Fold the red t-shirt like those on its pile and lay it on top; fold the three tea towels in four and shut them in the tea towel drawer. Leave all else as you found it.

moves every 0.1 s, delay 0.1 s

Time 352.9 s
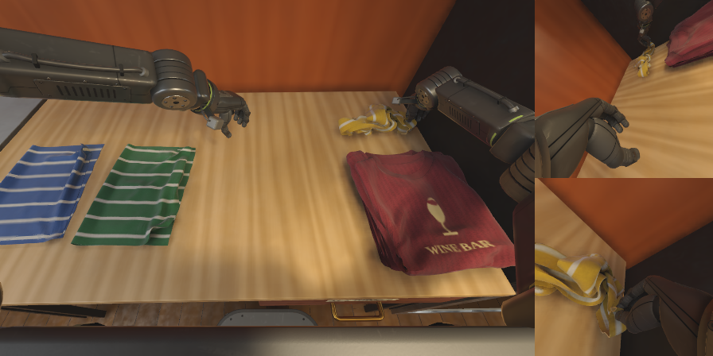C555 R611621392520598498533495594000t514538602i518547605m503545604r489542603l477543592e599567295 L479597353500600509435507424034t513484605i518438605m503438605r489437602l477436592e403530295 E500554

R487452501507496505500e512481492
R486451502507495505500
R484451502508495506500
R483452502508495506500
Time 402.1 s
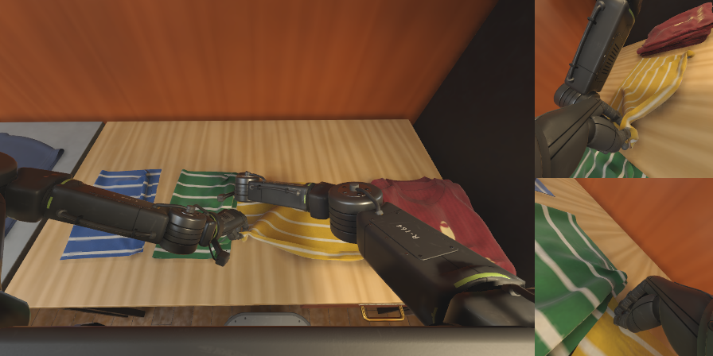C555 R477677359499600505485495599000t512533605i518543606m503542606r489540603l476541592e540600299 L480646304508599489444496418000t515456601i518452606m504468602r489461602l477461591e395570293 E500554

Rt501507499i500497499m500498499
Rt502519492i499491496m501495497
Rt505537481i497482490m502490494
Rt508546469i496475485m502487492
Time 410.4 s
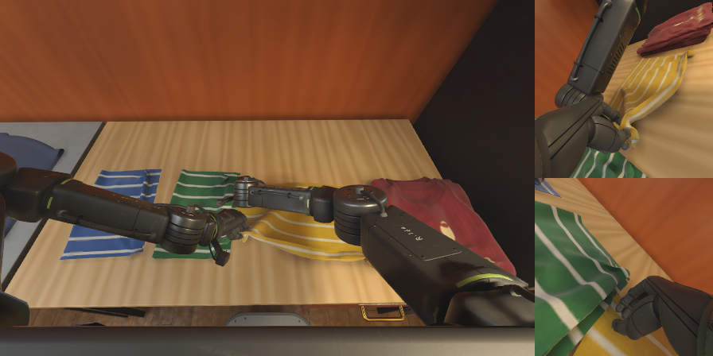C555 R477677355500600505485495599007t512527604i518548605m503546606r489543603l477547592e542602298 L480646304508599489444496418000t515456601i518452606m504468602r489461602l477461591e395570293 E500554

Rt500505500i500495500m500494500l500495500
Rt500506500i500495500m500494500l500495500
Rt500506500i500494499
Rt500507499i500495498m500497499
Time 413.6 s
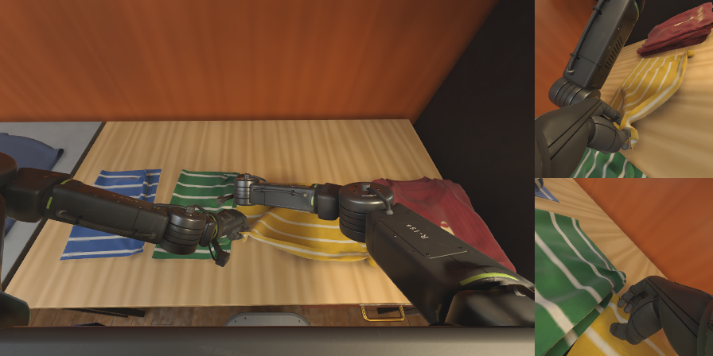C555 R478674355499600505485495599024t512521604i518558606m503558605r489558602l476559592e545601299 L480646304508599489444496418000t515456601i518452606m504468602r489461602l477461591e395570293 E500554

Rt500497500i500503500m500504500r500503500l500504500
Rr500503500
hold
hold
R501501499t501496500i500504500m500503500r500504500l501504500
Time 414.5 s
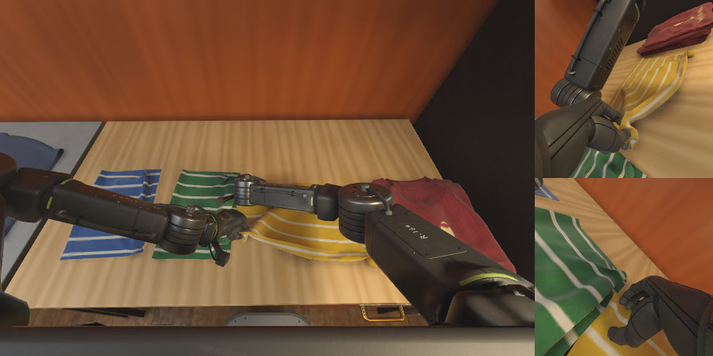C555 R478675355499600505485495599037t513515604i518564606m503564605r489565602l477567592e545601299 L480646304508599489444496418000t515456601i518452606m504468602r489461602l477461591e395570293 E500554

R501507499
hold
hold
hold
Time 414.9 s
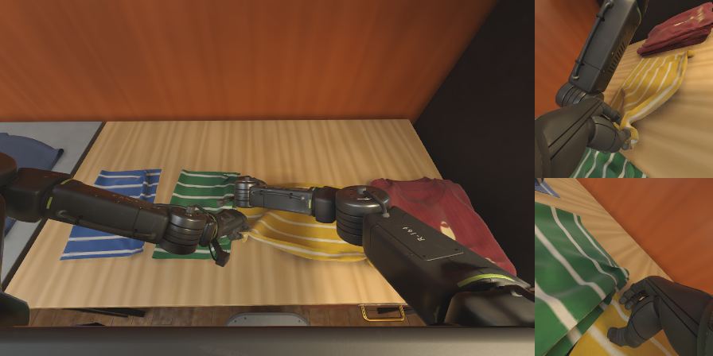C555 R478677355499600505485495599038t513514604i518564606m503564605r489565602l477567592e544602298 L480646304508599489444496418000t515456601i518452606m504468602r489461602l477461591e395570293 E500554

hold
R501500499
hold
R501501499
hold
hold
hold
Rt500499501
hold
R501502499
R501502499
hold
Rt500499500
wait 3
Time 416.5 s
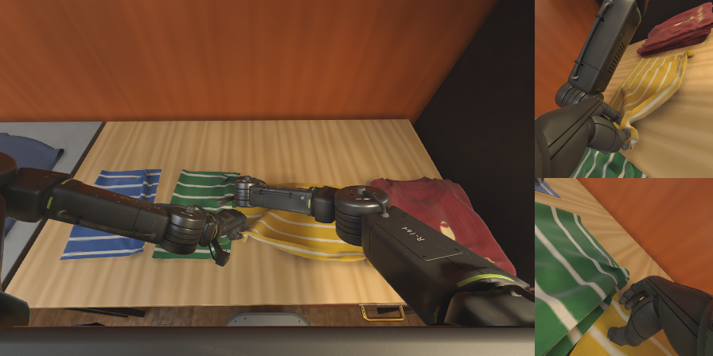C555 R478677355499600504485496599037t512514605i518564606m503564605r489565602l477567592e543602298 L480646304508599489444496418000t515456601i518452606m504468602r489461602l477461591e395570293 E500554

hold
R501501499
hold
Rt500498500
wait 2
Rt500503500i500498500m500499500r500496500l500497500
Rt501515497i499492498m500496499r500494500l500493500
Rt502526493i499486497m500493498r500494500
Rt503526492i499486497m500492498r500495500l500495500
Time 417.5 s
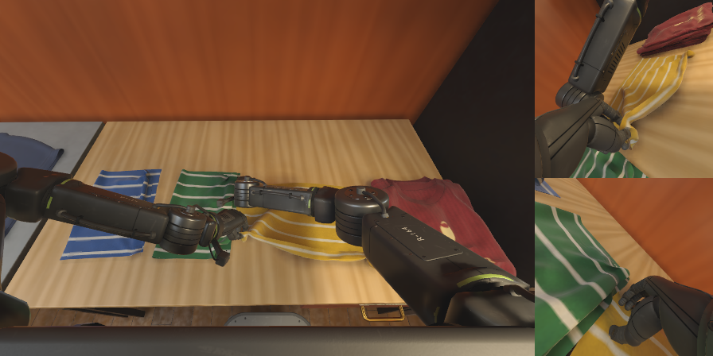C555 R478677355499600504485496599026t513522603i517559605m503562605r489561602l477562592e543602298 L480646304508599489444496418000t515456601i518452606m504468602r489461602l477461591e395570293 E500554

R501500499t501511497i500493499r500495500l500495500
R501500499t499480505i501511502m500505501r500505500l500505500
Rm500507502
R501499499
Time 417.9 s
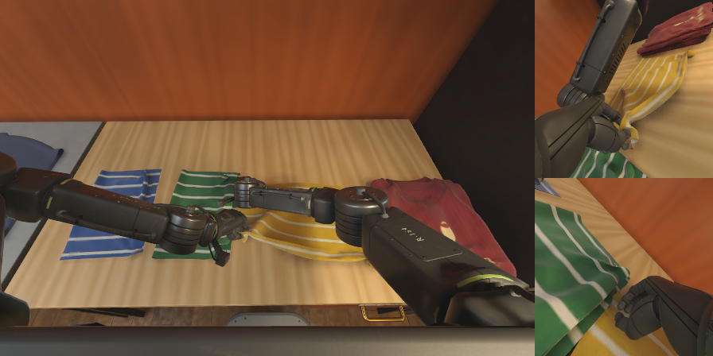C555 R478677355499600505485495599016t514529602i518556604m503559604r489559602l477561592e543602298 L480646304508599489444496418000t515456601i518452606m504468602r489461602l477461591e395570293 E500554

Rt499489502
R501500499t499491501
Rt499492501
Rt500492501
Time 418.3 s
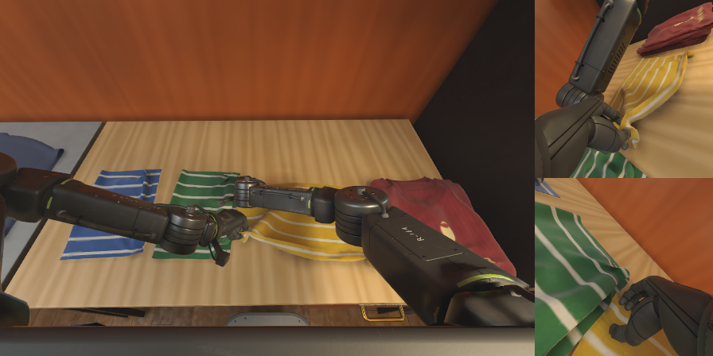C555 R478677355499600505485495599032t513518604i518563605m503563605r489563602l477565592e543602298 L480646304508599489444496418000t515456601i518452606m504468602r489461602l477461591e395570293 E500554

hold
Rt500494501
hold
hold
Rt500497500
hold
hold
hold
Rt500498501
hold
hold
Rt501499500
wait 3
R501497499t501497500i500502500m500502500r500502500l500502500
R501494498
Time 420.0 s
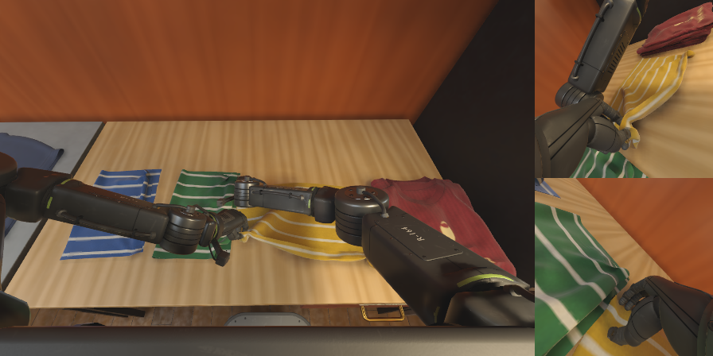C555 R478677355499600504485496599035t512515605i518563605m503563605r489563602l477565592e543602298 L480646304508599489444496418000t515456601i518452606m504468602r489461602l477461591e395570293 E500554

R501491498499500500500
R501490497498500499500t499500500
R501492496496500499500t499501500
R501496495495500499500
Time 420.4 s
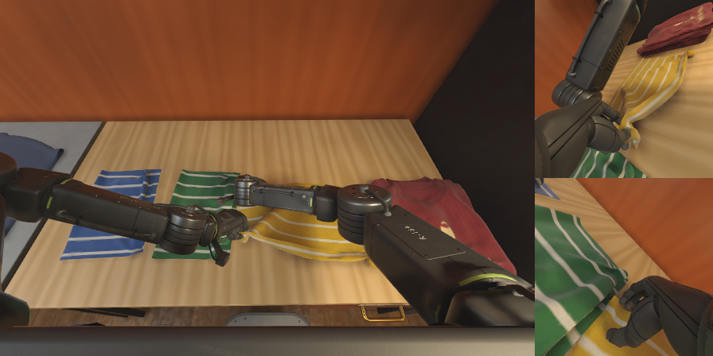C555 R478675355499600504485496599039t513512605i518564605m503565605r489565602l477566592e544601298 L480646304508599489443496418000t515456601i518452606m504468602r489461602l477461591e395570292 E500554

R501501496t500501500
R500505496
R500507497
R501508498
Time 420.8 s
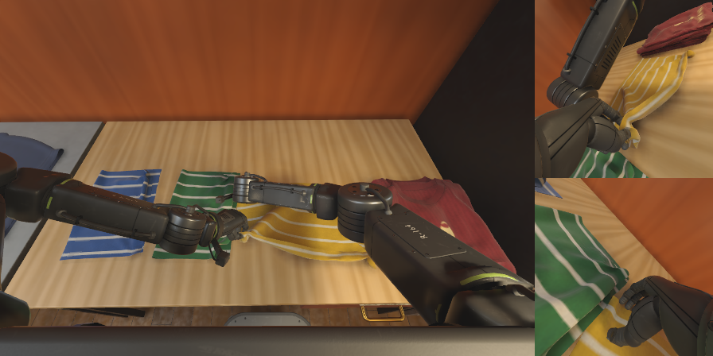C555 R478675354500600499485501599038t512513605i518564605m503565605r489565602l477566592e544601299 L480646304508599489444496418000t515456601i518452606m504468602r489461602l477461591e395570293 E500554

hold
hold
hold
hold
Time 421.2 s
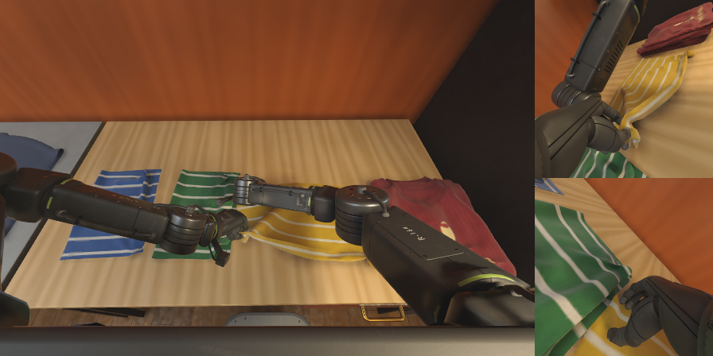C555 R478677353500600499485501599038t512514605i518564605m503565605r489565602l477566592e543602298 L480646304508599489444496418000t515456601i518452606m504468602r489461602l477461591e395570293 E500554

hold
R501501499
hold
R501502499
R501502499
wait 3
Rt500501500i499501501
hold
Rm500501501
hold
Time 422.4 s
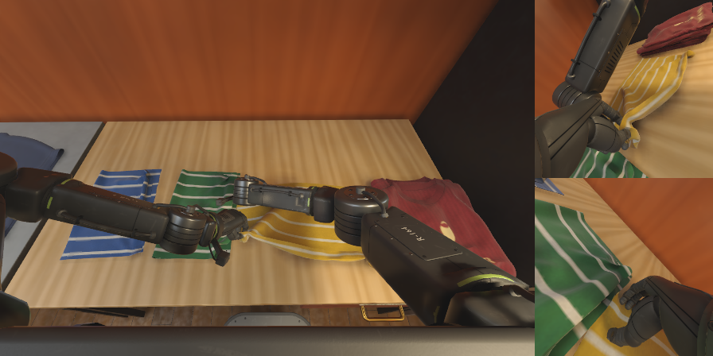C555 R478677354500600500485500599038t512514605i517564606m503564605r489565602l477566592e543602298 L480646304508599489444496418000t515456601i518452606m504468602r489461602l477461591e395570293 E500554

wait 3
Ri500502500
R502501499
hold
hold
Ri501502500
hold
hold
Ri500501500
Rt500502500i500499500m500499501r500498500
Rt501511498i499495499m500497499r500494500l500494500
R501502499t502525493i499487497m500493498
Rt503533487i499482495m500490497r500495500l500494500
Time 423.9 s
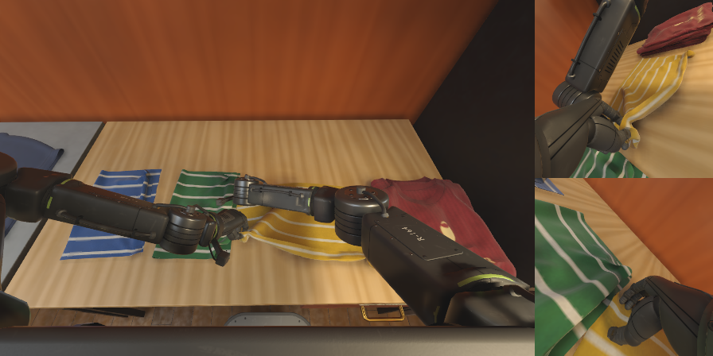C555 R478677354500600500485500599034t513517604i518564605m504564605r489563602l477565592e543602298 L480646304508599489444496418000t515456601i518452606m504468602r489461602l477461591e395570293 E500554

Rt499491502i500502501m500501501r500502500l500502500
Ri501509503
R501499499i501511503m500508503
Ri501508501m500506502
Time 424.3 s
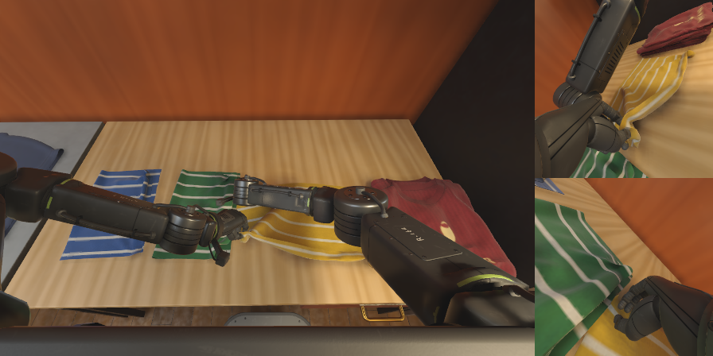C555 R478677353500600499485501599019t513526603i517556604m504559604r489561602l477563592e543602298 L480646304508599489444496418000t515456601i518452606m504468602r489461602l477461591e395570293 E500554

Rt500494500i500507501m500505501
Ri500506501m500505501
Rt500496500i500505501
Rt500499500
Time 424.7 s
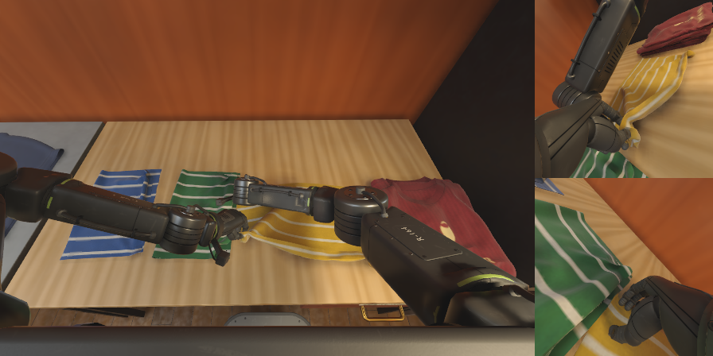C555 R478677354500600499485501599033t512516604i518562605m504563605r489562602l477564592e543602298 L480646304508599489444496418000t515456601i518452606m504468602r489461602l477461591e395570293 E500554

Rt500504500i500497500m500497500r500496500l500497500
Rt500505500i500495500m500495500r500495500l500496500
Rt500505500i500494500r500495500
Rt500504500i500494500m500495500r500494500l500496500
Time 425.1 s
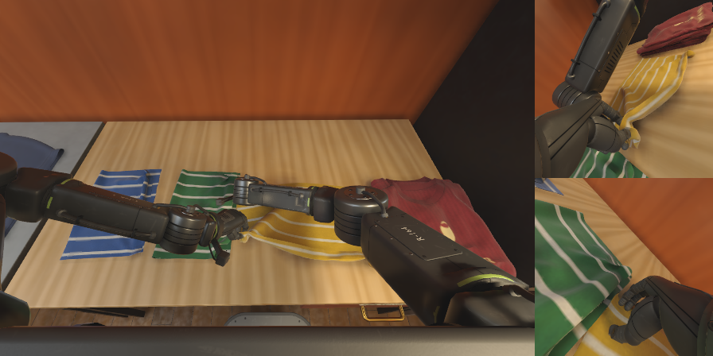C555 R478677354500600500485500599029t512519604i518561606m504561605r489558602l477561592e543602298 L480646304508599489444496418000t515456601i518452606m504468602r489461602l477461591e395570293 E500554

Rt500504500i500494500m500495500r500494500l500495500
Rt500504500i500493500m500495500r500494500l500495500
Rt500504500i500493500m500495500r500494500l500494500
Rt500504500i500493499m500495500r500494500l500494500
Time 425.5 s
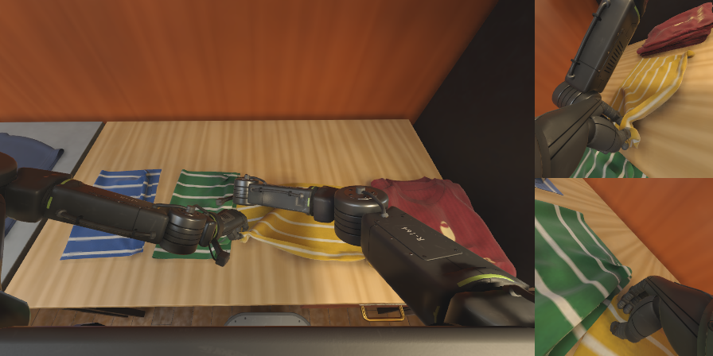C555 R478677354500600500485500599019t513523604i518555606m504555605r489551602l476555592e543602298 L480646304508599489444496418000t515456601i518452606m504468602r489461602l477461591e395570293 E500554

Rt500504500i500493499m500495500r500494500l500494500
R501502498t500504500i500494500m500495500r500494500l501494500
Rt500505500i500495500m500495500r500494500l501494500
Rt500506500i500494500m500495500r500494500l500494499
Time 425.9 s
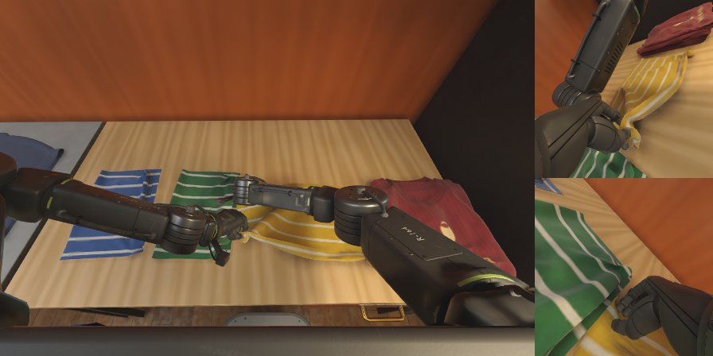C555 R478677354500600499485501599009t513527605i518547606m504550605r489544603l477548592e543602298 L480646304508599489444496418000t515456601i518452606m504468602r489461602l477461591e395570293 E500554

Rt500506500i500494499m500495500r500495499l500494499
Rt500507499i500493498m500495499l500495500
Rt500508499i500497499m500495500
Rt500505499m500495500
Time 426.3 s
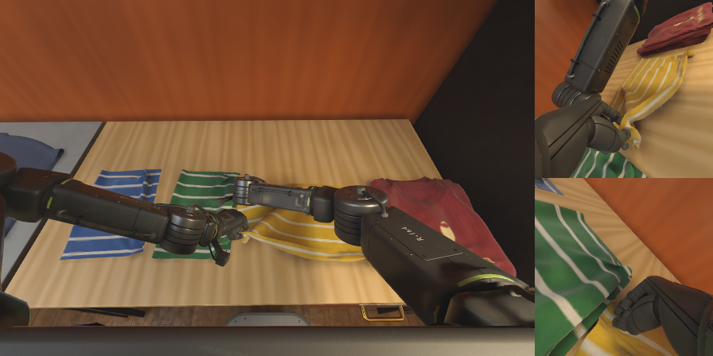C555 R477677354500600499485501599000t512530605i518542605m504544605r489538602l476541592e543602298 L480646304508599489444496418000t515456601i518452606m504468602r489461602l477461591e395570293 E500554

R502501500t501502499m500495500
Rt502513495i499495498m500497498
Rt504529486i498486494m500494496
Rt506540474i498479488m501491493
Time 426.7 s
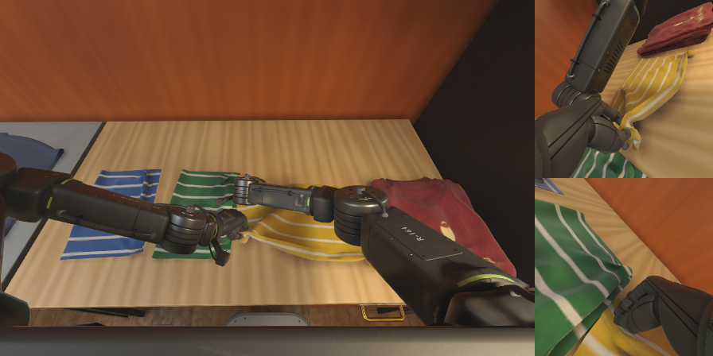C555 R478677354500600499485501599000t512536604i518541605m503539605r489538602l477540592e543602298 L480646304508599489444496418000t515456601i518452606m504468602r489461602l477461591e395570293 E500554

R501501498t507537473i497478487m501491494
Rt507533475
R501501499t507529477
hold
R501502499t507528478
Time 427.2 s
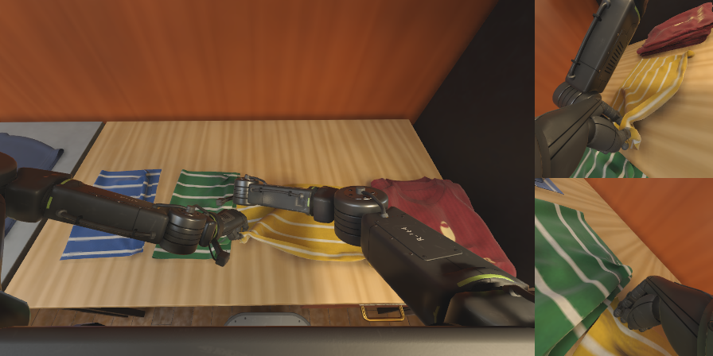C555 R478677354500600499485501599000t512546600i518540604m504540604r489538602l477540592e543602298 L480646304508599489444496418000t515456601i518452606m504468602r489461602l477461591e395570293 E500554

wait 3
R501501498
hold
hold
R501502499
hold
hold
R501501499
hold
hold
R501502498
hold
hold
R501501499
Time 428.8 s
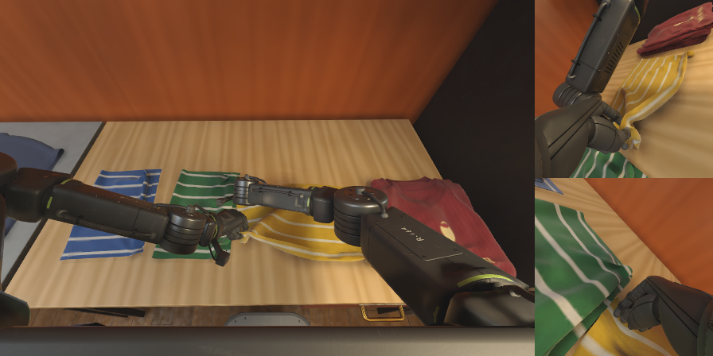C555 R478677354500600499485501599000t512546600i518539604m504540604r489538602l477540592e543602298 L480646304508599489444496418000t515456601i518452606m504468602r489461602l477461591e395570293 E500554

hold
R501502499
hold
hold
R501501498
hold
hold
R501502499
hold
hold
hold
R501501499
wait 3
R501496498
R501493497t507527479
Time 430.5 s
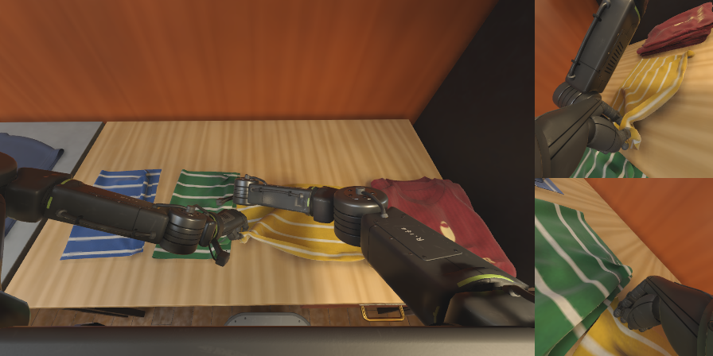C555 R478677354500600499485501599000t512546600i518539604m504540604r489538602l477540592e543602298 L480646304508599489444496418000t515456601i518452606m504468602r489461602l477461591e395570293 E500554

R501489496t505519487i498487492m501495496r500503501l500503500
R501486495t502502499i499497498m500500499r500505501l499504500
R501486494t501483504i500510501m500509501r500513501l500513500
R501488493t500486504i500505501m499505501r500506500l501504499
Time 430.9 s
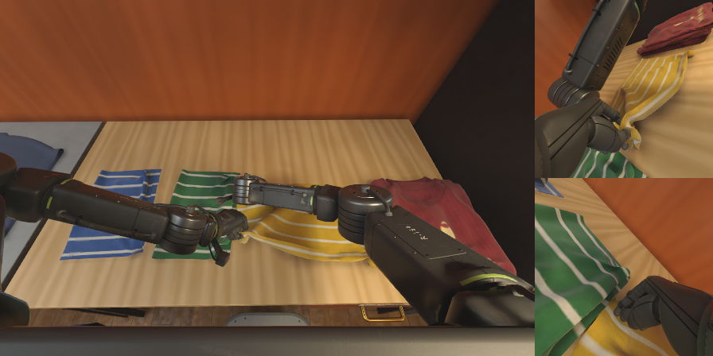C555 R478674352500600499485501599000t512545600i518542605m504542604r489542603l476543592e545602298 L480646304508599489444496418000t515456601i518452606m504468602r489461602l477461591e395570292 E500554

R501491493t500482504i501509502m500510502r500507499l500507500
R500493493t500488503i500504501m500505502r500502499l500503500
R500494493t500489500i500508500m500508500r500507500l499509500
R501496494t500498500i499501499m500502499r500502500l500503500
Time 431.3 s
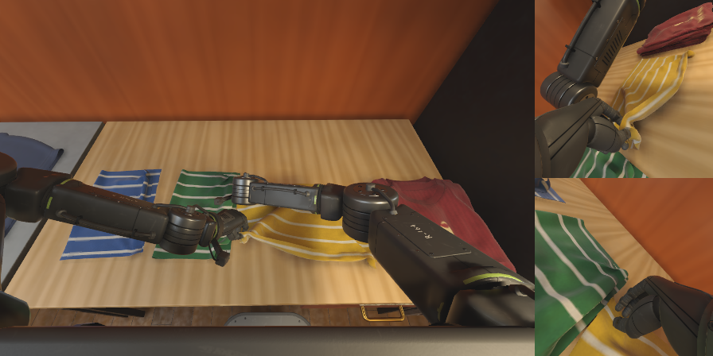C555 R478671351500600499485501599009t512529604i519550606m503550606r489550602l476551592e547601299 L480646304508599489444496418000t515456601i518452606m504468602r489461602l477461591e395570293 E500554

R501498494t500494500i499506499m500506499r500507500l501507500
R501499495t500497501i499503500m500503500r500503500l501503500
Rt500492500i500508500m500508500r500508500l500508500
Rt501488500i500511500m500511500r500511500l500511500
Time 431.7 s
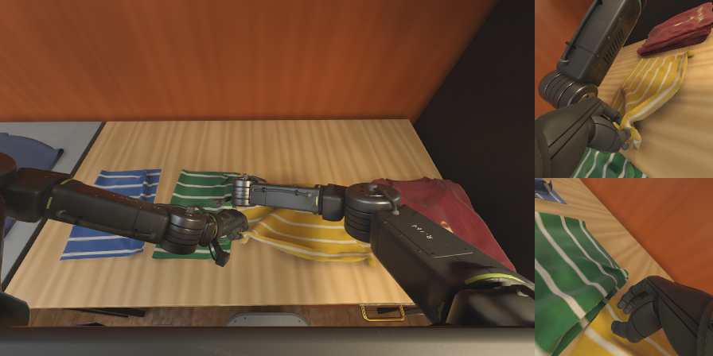C555 R478671349500600499485501599020t512523604i518556605m503556605r489556602l477558592e548601299 L480646304508599489444496418000t515456601i518452606m504468602r489461602l477461591e395570293 E500554

Rt501488500i500512500m500512500r500512500
Rl500507500
Rl500504500
hold
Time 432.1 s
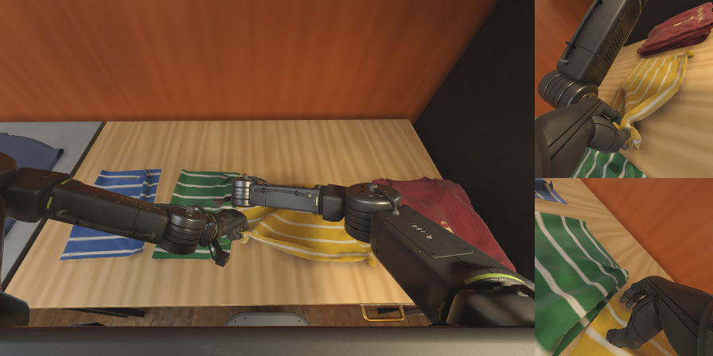C555 R478671349500600499485501599044t513511604i518568605m503568605r489568602l477569592e548601299 L480646304508599489444496418000t515456601i518452606m504468602r489461602l477461591e395570293 E500554

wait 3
R501503499
R501507500501500500500
R501510500
R501511500
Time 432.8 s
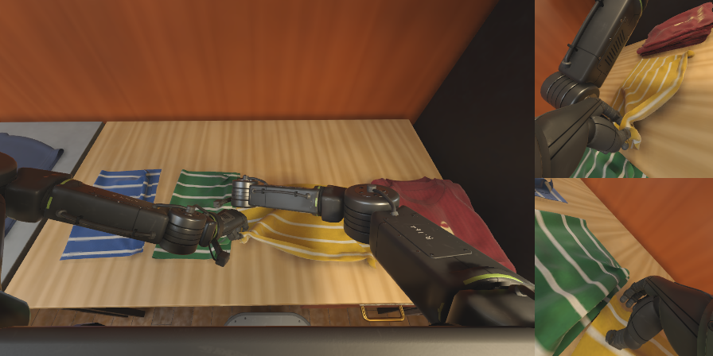C555 R478672349500600499485501599046t513510604i518569605m503569605r489569602l477571592e548602299 L480646304508599489444496418000t515456601i518452606m504468602r489461602l477461591e395570293 E500554

R501511499
R501509499
R501506499
hold
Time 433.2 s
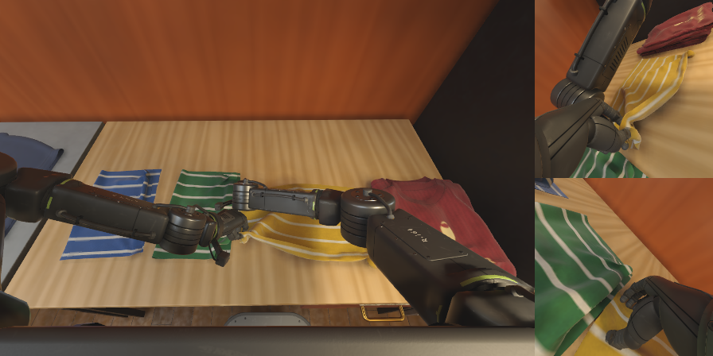C555 R478676349500600500485500599046t513510604i518569605m503569605r489569602l477571592e546603297 L480646304508599489444496418000t515456601i518452606m504468602r489461602l477461591e395570293 E500554

hold
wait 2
R501500499
R501501499
hold
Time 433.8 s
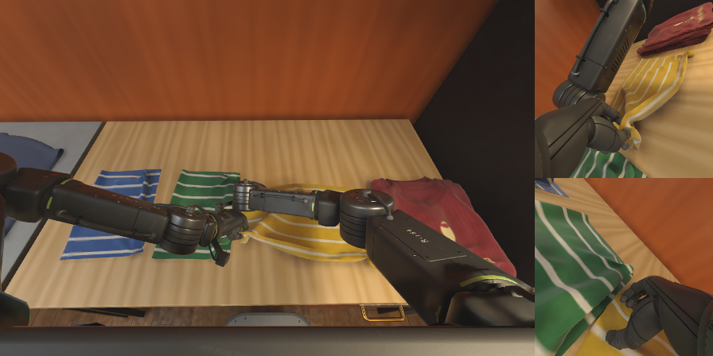C555 R478676349500600500485500599046t513510604i518569605m503569605r489569602l477571592e546603297 L480646304508599489444496418000t515456601i518452606m504468602r489461602l477461591e395570293 E500554

R501502499
R501502499
R501502499
R501502499
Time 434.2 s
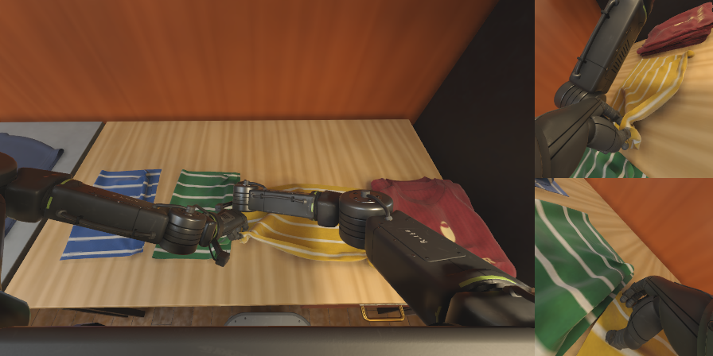C555 R478677349500600500485500599046t513510604i518569605m503569605r489569602l477571592e545604297 L480646304508599489444496418000t515456601i518452606m504468602r489461602l477461591e395570293 E500554

hold
hold
hold
Rm500500501
hold
R501501499
Rt499500501
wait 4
R502501499t500499499
hold
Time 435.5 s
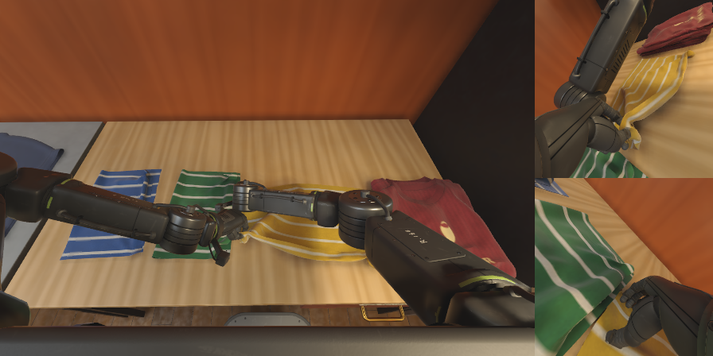C555 R478677350500600500485500599046t513510605i518569605m503568605r489569602l477571592e545604297 L480646304508599489444496418000t515456601i518452606m504468602r489461602l477461591e395570293 E500554

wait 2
R501501498t500507500i500497500m500498500r500495500l500495500
R501501497t502524496i500488499m500494499r500494500l500494500
R502501495t503538488i499479496m500489497r500494500l500494500
R502501494t505540481i499475493m500485496r500494500l500494500
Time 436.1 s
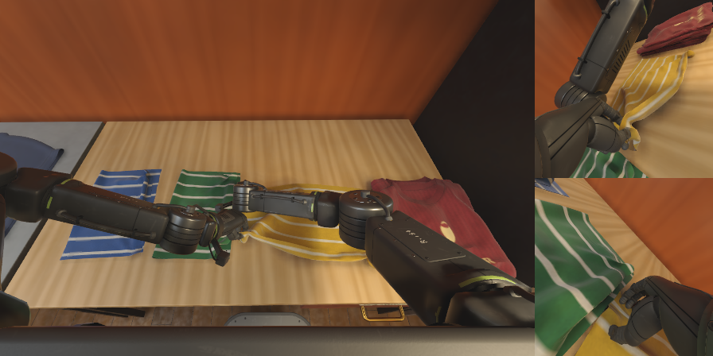C555 R478677349500600500485500599027t513524603i518562605m503565605r489564602l477566592e545604297 L480646304508599489444496418000t515456601i518452606m504468602r489461602l477461591e395570293 E500554

R502501494t503525487i499482494m500486497r500492500l500492500
R502500495t501508497i500490497m500492499r500491500l500491500
R501501495t500500502i500492498m500497501r500492500l500493500
R501502495t500495504i501494499m500499501r500494500l500495500
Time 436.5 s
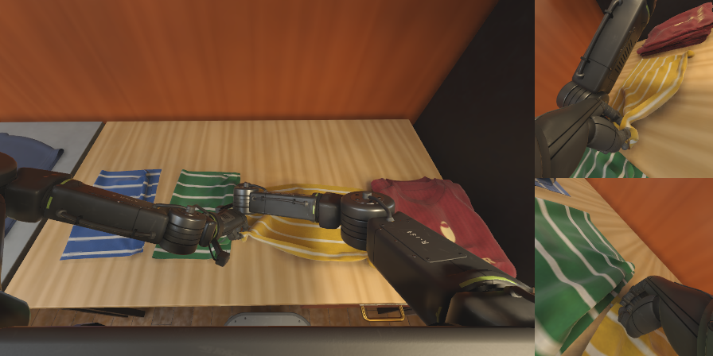C555 R478677348500600500485500599000t514543596i517553604m503552603r489555602l476557592e546604296 L480646304508599489444496418000t515456601i518452606m504468602r489461602l477461591e395570293 E500554

R501502495t499492505i500495500m500499501l500496500
Rt499490505i500497500m500500501r500497500
Rt499492504l501497500
Rt499494503i500500501m500500501r500498500
